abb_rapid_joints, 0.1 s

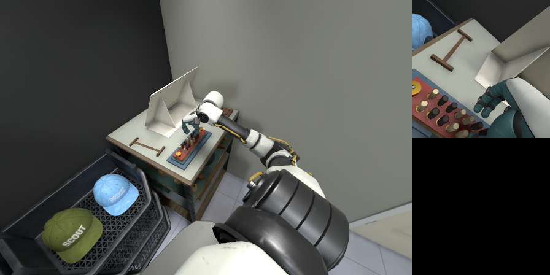R joints 9 55 116 57 -75 4, 469 -390 110, 0 -1 -100, 95 31 0, 28, tips 14 25 124, 24 68 125, 6 69 125, -10 40 66, -21 39 59. Torso joints 378. Base. Head -46 45. Camera 63 -73 603, 48 -50 -72, -72 -70 1
MoveAbsJ [9.3,54.7,115.7,57.1,-75.3,3.9], vmax, fine, tool0;
g_MoveTo 28.4;
Set_thumb [14.4,25.1,124.1];
Set_index [23.5,68.5,125.3];
Set_middle [6.5,68.5,125.2];
Set_ring [-9.8,40.2,66.0];
Set_little [-21.2,39.0,59.3];
Set_torso [378.5];
Set_base [0.0,0.0,0.0];
Set_head [-45.8,44.6];

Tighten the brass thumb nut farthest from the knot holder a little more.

MoveAbsJ [10.6,52.6,118.2,61.5,-78.5,-3.6], vmax, fine, tool0;
g_MoveTo 28.6;
Set_thumb [14.7,25.3,124.1];
Set_index [23.4,68.9,125.2];
Set_middle [6.4,68.6,125.1];
Set_ring [-9.9,40.0,65.3];
Set_little [-20.9,39.2,58.5];
Set_base [0.0,-0.1,0.0];
